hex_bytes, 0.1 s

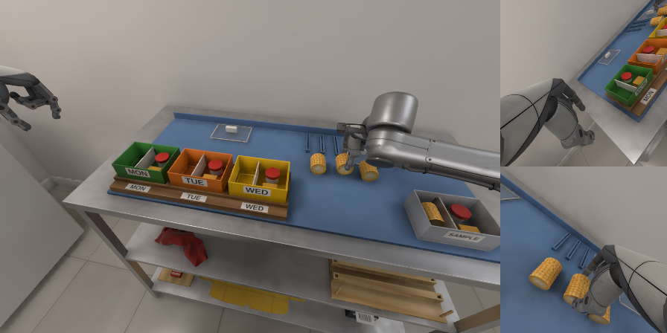R 288 417 498, -1 100 1, 20 0 98, 30, tips 13 17 134, 16 79 135, 7 47 70, -11 45 61. L -505 264 461, 1 100 0, -50 0 -86, 28, tips 14 -20 134, 16 -82 135, 7 -47 80, -11 -44 71. Base. Head 0 42. Camera 486, 0 67 74, 100 0 0

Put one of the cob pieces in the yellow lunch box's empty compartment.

84D7E5723800800800DAE800800800800800800800800800800800800800800800800800800BA6800800800800800800800800800800800800800800800800800
